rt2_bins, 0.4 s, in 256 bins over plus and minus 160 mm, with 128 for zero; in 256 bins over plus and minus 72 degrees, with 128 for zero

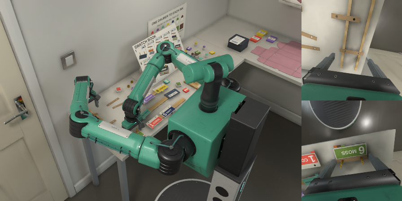R 440 59 826, 0 0 -100, 10 100 0, 106. L 731 104 870, 0 -1 -100, 9 100 -1, 106. Base. Camera -286 839 2055, 45 -58 -68, -79 -61 0

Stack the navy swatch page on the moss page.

0 128 128 153 128 128 122 8 128 128 128 128 128 128 8 128 128 128
